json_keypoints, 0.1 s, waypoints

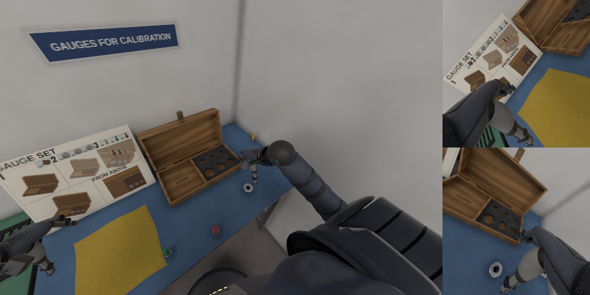R 405 -299 150, -1 0 -100, 100 -5 -1, 96, tips 15 -12 123, 21 106 124, 4 106 125, -13 107 122, -28 104 102. L 422 322 152, 0 0 -100, -97 24 0, 96, tips 15 12 123, 21 -106 124, 4 -106 125, -13 -107 122, -28 -104 102. Base. Camera 127 -36 644, 63 -32 -70, -45 -89 0
{"right": {"points": [406.3, -298.6, 270.4, 347.3, -295.5, 150.9, 463.2, -301.5, 149.9], "thumb": [14.9, -12.1, 123.1], "index": [21.1, 105.7, 124.2], "middle": [4.0, 106.3, 125.3], "ring": [-12.5, 106.7, 121.6], "little": [-28.2, 104.4, 102.2]}, "left": {"points": [421.9, 322.2, 271.5, 365.6, 336.1, 151.5, 478.2, 308.4, 151.5], "thumb": [15.1, 12.0, 123.1], "index": [21.1, -105.7, 124.2], "middle": [4.0, -106.2, 125.3], "ring": [-12.5, -106.9, 121.6], "little": [-28.1, -104.4, 102.2]}, "base": [0.0, 0.0, 0.000]}

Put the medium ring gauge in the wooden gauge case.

{"right": {"points": [403.7, -298.1, 271.3, 344.8, -295.1, 151.8, 460.6, -302.3, 150.8], "thumb": [14.9, -12.0, 123.1]}, "left": {"points": [420.1, 322.4, 272.9, 363.2, 335.8, 153.1, 475.7, 307.7, 152.7]}, "base": [14.2, 0.2, 0.028]}
